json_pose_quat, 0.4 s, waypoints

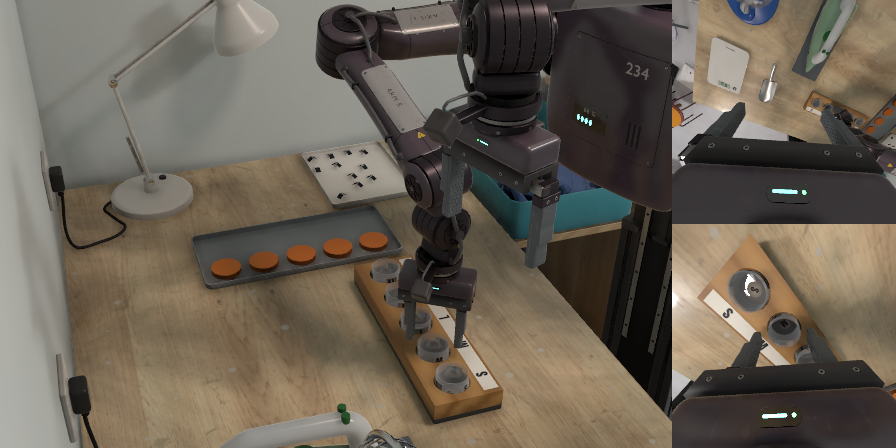R 383 -81 872, 0 0 -100, 60 -80 0, 64. L 558 180 1269, 0 0 -100, 0 -100 0, 110. Base. Camera 1148 722 1774, -49 -68 -53, -81 59 -1
{"right": {"position": [0.383, -0.081, 0.872], "rotation": [0.000, 0.948, 0.318, 0.001], "gripper": 0.064}, "left": {"position": [0.558, 0.180, 1.269], "rotation": [0.000, 1.000, 0.000, 0.001], "gripper": 0.110}, "base": [0.000, 0.000, 0.000]}

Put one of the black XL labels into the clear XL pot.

{"right": {"position": [0.361, -0.136, 0.887], "rotation": [0.001, 0.952, 0.306, 0.000], "gripper": 0.024}}
